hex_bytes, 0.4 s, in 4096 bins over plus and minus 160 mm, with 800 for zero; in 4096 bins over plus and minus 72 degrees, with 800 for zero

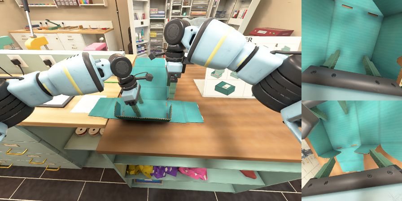R 86 261 366, -1 99 -14, 6 14 99, 107. L -51 342 332, 26 97 -2, -6 0 -100, 70. Base. Head 0 42. Camera 1218, 0 67 74, 100 0 0

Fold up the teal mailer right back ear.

7FF6A785E7DF8017FA0928008008008008008005C0800800800800800
